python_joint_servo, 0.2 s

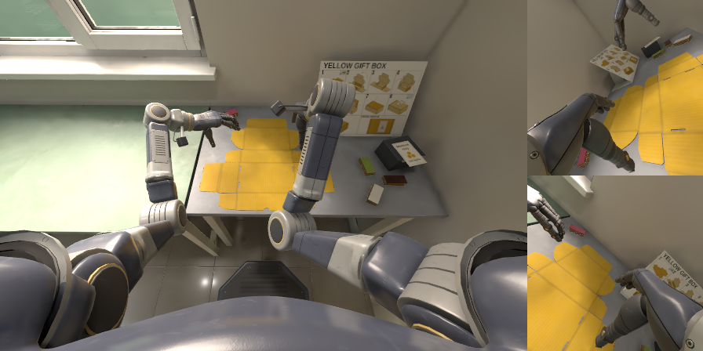R joints -41 45 38 102 -26 -97 -15, 538 -112 209, 2 -1 -100, 100 8 1, 96, tips 15 -12 123, 21 106 124, 4 106 125, -13 107 122, -28 104 102. L joints 14 41 -2 63 58 -84 -71, 610 150 117, 17 -33 -93, -43 82 -38, 96, tips 15 12 123, 21 -106 124, 4 -106 125, -13 -107 122, -28 -104 102. Torso joints 579. Base. Head 0 58. Camera 103 1 645, 53 0 -85, 0 -100 0
right.servo_j([-0.716, 0.792, 0.663, 1.773, -0.448, -1.695, -0.261])
right.gripper.move(0.096)
right.move_thumb(0.015, -0.012, 0.123)
right.move_index(0.021, 0.106, 0.124)
right.move_middle(0.004, 0.106, 0.125)
right.move_ring(-0.013, 0.107, 0.122)
right.move_little(-0.028, 0.104, 0.102)
left.servo_j([0.248, 0.713, -0.028, 1.091, 1.004, -1.473, -1.238])
left.gripper.move(0.096)
left.move_thumb(0.015, 0.012, 0.123)
left.move_index(0.021, -0.106, 0.124)
left.move_middle(0.004, -0.106, 0.125)
left.move_ring(-0.013, -0.107, 0.122)
left.move_little(-0.028, -0.104, 0.102)
torso.move(0.579)
base.move(0.000, 0.000, 0.000)
head.move(-0.001, 1.014)

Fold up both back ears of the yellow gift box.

right.servo_j([-0.619, 0.786, 0.591, 1.717, -0.299, -1.671, -0.355])
left.servo_j([0.248, 0.714, -0.029, 1.093, 1.004, -1.475, -1.236])
torso.move(0.578)
